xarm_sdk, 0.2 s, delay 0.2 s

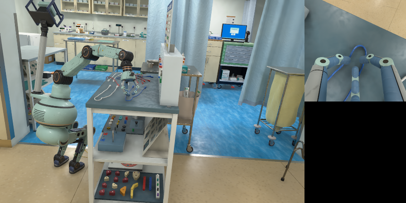R -159 -718 888, -30 -32 -90, -38 90 -20, 23, tips 0 -21 137, 17 10 139, -16 9 139. Base. Camera -1361 -1421 1336, 86 39 -33, 43 -90 7
arm.set_servo_cartesian([-158.7, -717.8, 888.0, -167.3, -23.0, -162.4])
arm.set_gripper_position(139)
arm.move_thumb(0.0, -20.6, 136.9)
arm.move_index(17.3, 9.6, 139.4)
arm.move_middle(-15.7, 9.2, 139.2)
base.move(0.0, 0.0, 0.0)

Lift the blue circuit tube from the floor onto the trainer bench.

arm.set_gripper_position(271)
arm.move_thumb(0.0, -28.5, 137.3)
arm.move_index(29.3, 16.5, 144.1)
arm.move_middle(-27.7, 15.5, 143.8)
base.move(-0.1, 0.0, 0.0)
